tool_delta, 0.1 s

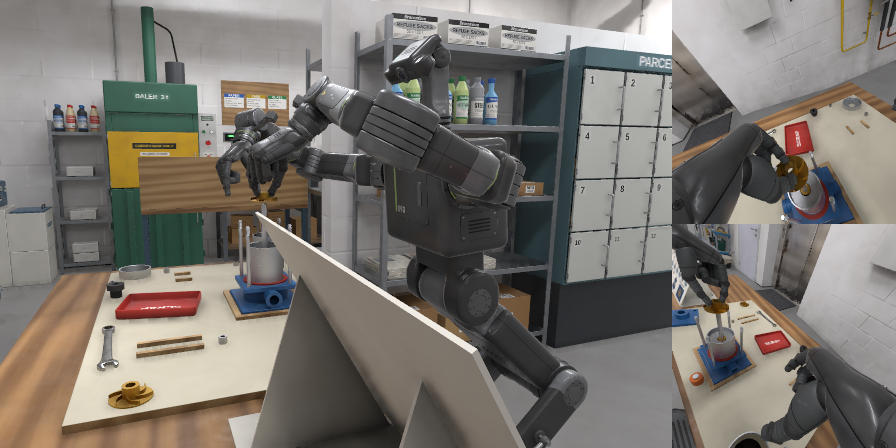R -240 111 1219, 27 94 -22, -63 0 -77, 57, tips 15 -2 124, 15 95 125, 6 44 74, -10 40 66, -22 39 59. L -147 89 980, -14 96 25, 90 3 43, 7, tips 16 -32 124, 15 -62 125, 7 -45 63, -10 -43 56, -22 -42 51. Base. Camera 343, 0 16 99, 100 -1 0

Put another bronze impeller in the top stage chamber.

R500500500500500500499t500499500i500500500m500500499r500500500l501500499 L494501519500500500493t501488496i501511497m500500500r500500500l501500501 B500500500
